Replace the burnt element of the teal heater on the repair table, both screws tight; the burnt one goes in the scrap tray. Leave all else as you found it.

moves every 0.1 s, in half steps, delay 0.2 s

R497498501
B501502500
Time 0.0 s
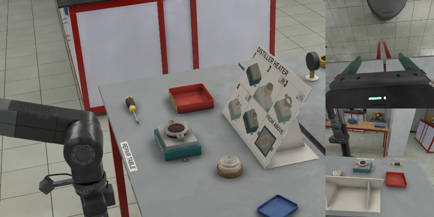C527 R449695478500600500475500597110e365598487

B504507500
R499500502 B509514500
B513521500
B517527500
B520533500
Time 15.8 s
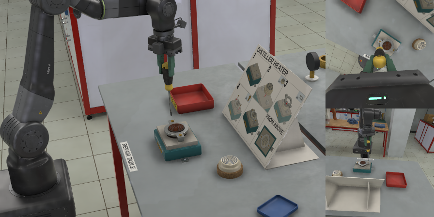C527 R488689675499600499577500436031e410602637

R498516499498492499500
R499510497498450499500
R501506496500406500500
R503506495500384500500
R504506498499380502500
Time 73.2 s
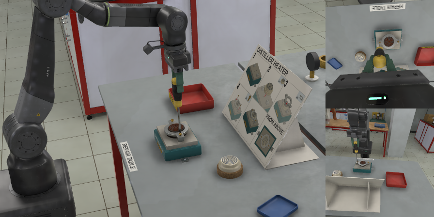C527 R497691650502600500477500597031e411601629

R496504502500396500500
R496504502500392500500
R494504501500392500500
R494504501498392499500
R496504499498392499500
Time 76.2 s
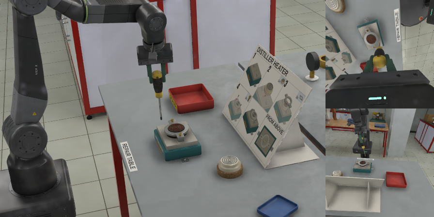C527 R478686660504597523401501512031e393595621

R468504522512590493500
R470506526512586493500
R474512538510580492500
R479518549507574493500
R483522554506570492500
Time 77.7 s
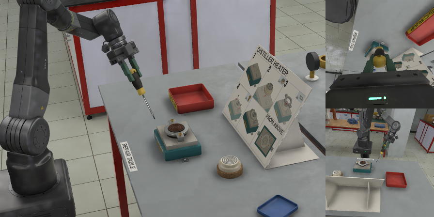C527 R457705709534585459576500565031e396610665

R478542560495552497500
R484542548497534498500
R488540538498522499500
R491532530503512499500
R494524527506504502500
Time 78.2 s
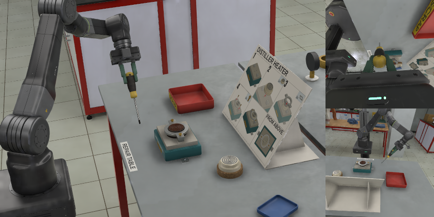C527 R451718727514581443597500523031e402629687

R490530532511500502500
R490540539513498502500
R491546542515498503500
R491550542517500504500
R490554539517500504500
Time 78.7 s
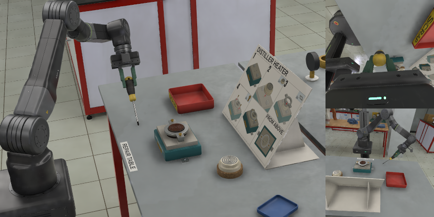C527 R449726736513584447597500523032e402636694

R490556536517498504500
R493556532517500504500
R494556527517500504500
R495550521515500503500
R494546515513500502500
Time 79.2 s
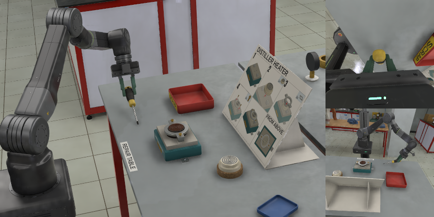C527 R447741745510590457597500523032e403644699

R497540512511500502500
R497530508509500501500
R498518503
hold
hold
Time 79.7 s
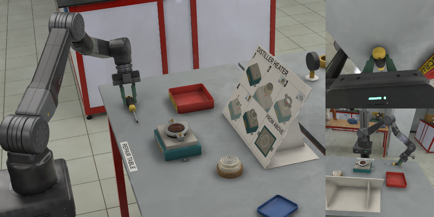C527 R446750748509592462597499523032e403647701

R500504500503500502527
hold
hold
hold
hold
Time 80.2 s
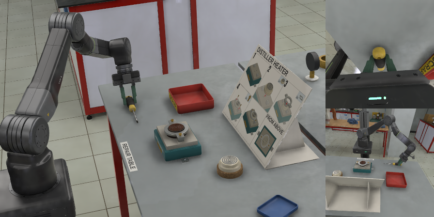C527 R446750748509592462597500523033e403647702

hold
R498490499
R495466507
R497436512503500499512
R503414502509500501500
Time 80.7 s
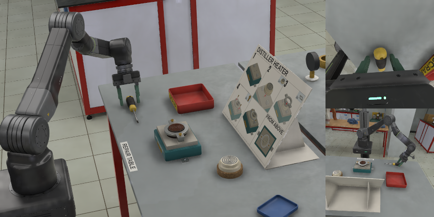C527 R446746750509593464597500523058e403646701

R511408481514500505540
R523416453517500504540
R535432432515500503535
R543454416512500503500
R547474406512500503500
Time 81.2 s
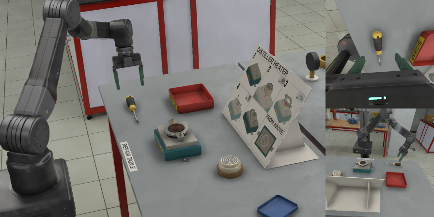C527 R451727742506597475597500523098e404628686

R549484403511500502500
R548486402511500502500
R548488402511500502500
R549486400509498501500
R551486401509498501500
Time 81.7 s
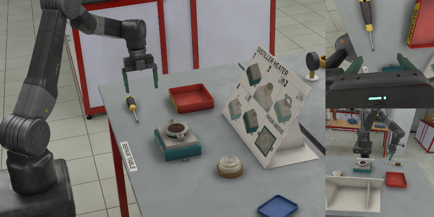C527 R464722716503599486597500523102e409615667

R549488403509500501500
R548488402509500501500
R548488402509500501500
R549490400511500502500
R548496402508500503500
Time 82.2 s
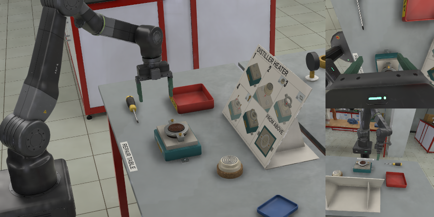C527 R479719690502600495597500524102e414608651

R547510403506500502500
R544524411504500501500
R534534429
R524534451
R511520476
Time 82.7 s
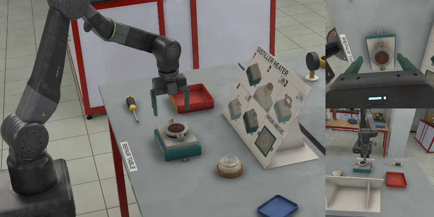C527 R491723666499600501597500524102e422608641

hold
hold
R498498499
hold
R498512499
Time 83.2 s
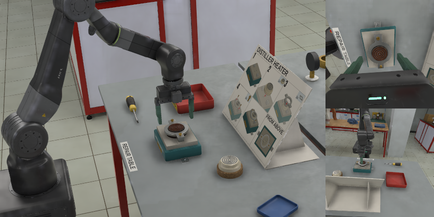C527 R493726663500600500597500524102e424609641

R498536499
R498546499
R498542499
R496526499
hold
hold
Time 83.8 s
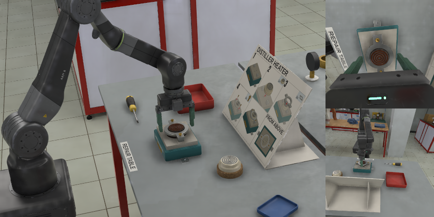C527 R493735663500600500597500524102e429613644

R501498498500500500460
R501498498500500500460
R498498499500500500460
hold
R498498499501498498460
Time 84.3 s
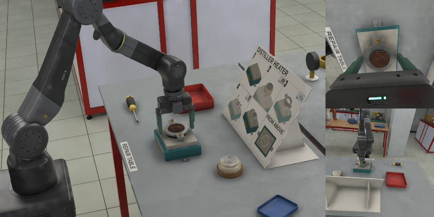C527 R493736663500600500597500524093e429613644

R498498499501500498490
R498498499500500500490
R498488499500500500490
R499472497
R497454486
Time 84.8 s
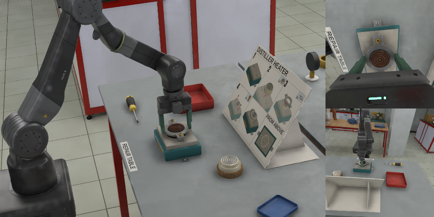C527 R493735663500600500597500524084e428612643

R495444468
R495454441
R493476411
R492492395
R491496392
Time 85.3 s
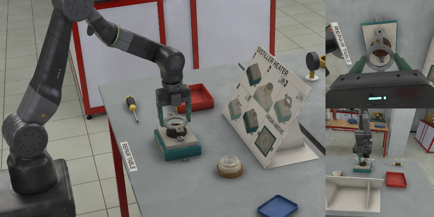C527 R492725651500600501597500524084e422607635

R490498394
R490498394
R490512401
R491534414
R495558441
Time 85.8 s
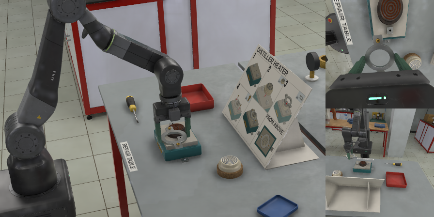C527 R490725625500600501597500524084e422604623

R497576469
R498582489
R496578495
R497564498
R498544499
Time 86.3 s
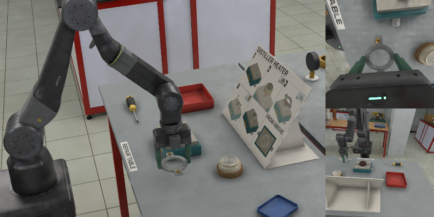C527 R489744613500600500597500524084e436612621

R498524499
hold
R497500501
hold
R497500501500500500518
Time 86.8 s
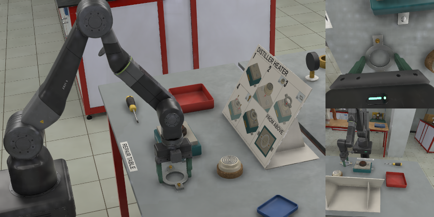C527 R489752613500600500597500524084e440615622

R497502501
hold
hold
hold
R498484499
R499454502
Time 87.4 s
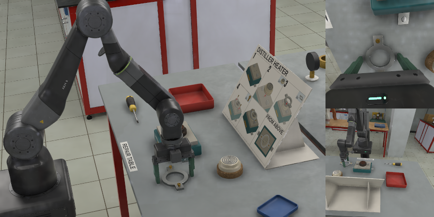C527 R489752613500600500597500524102e440615622

R498422503
R498404506500500500490
R501404523
R503416548
R504444575
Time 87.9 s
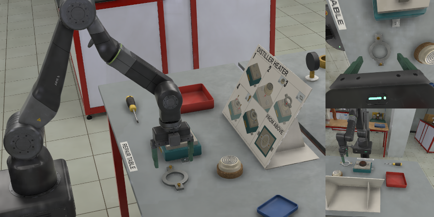C527 R490733615500600500597500524102e426606621

R507474597
R507494607
R506500608
R506500608
R507500607
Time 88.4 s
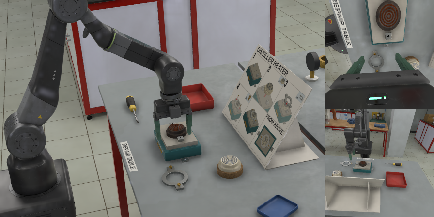C527 R491725641500600500597500524092e422606631

R506504591
R503512570
R501512542
R500506514
hold
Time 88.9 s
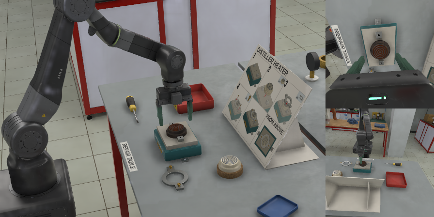C527 R493727663500600499597501524092e424610641

hold
R498502499
R498524499
R498548499
R498552499
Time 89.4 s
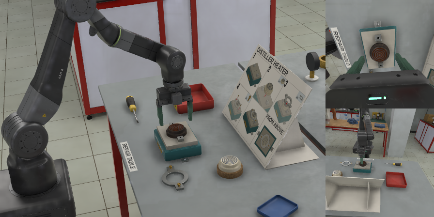C527 R493731663500600500597500524092e426610642

R497540498
R497520498
hold
hold
R498498499500500500460
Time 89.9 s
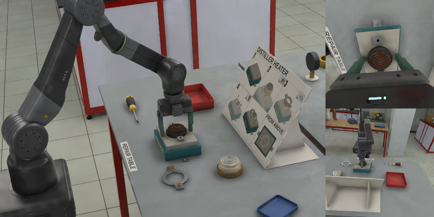C527 R493738663500600500597500524092e430614644

R498500499500500500460
R498500499501500498460
R498498499501500498460
R498498499500500500490
R498498499500500500490
R498496499500500500490
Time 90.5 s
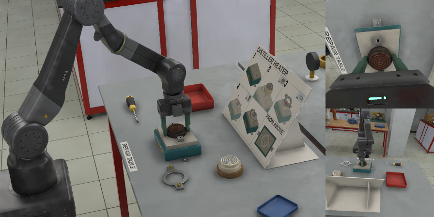C527 R492739663500600500597500524071e430614644

R498482499
R501464503
R501448513
R504440529
R509456562
R514478589
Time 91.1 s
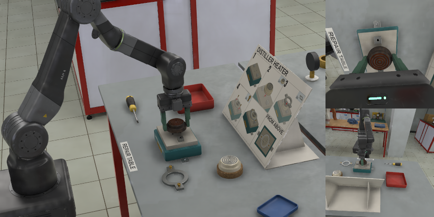C527 R493730665500600500597500524071e425611643

R515494602
R516496603
R516496601503502499500
R516498601
R515498602
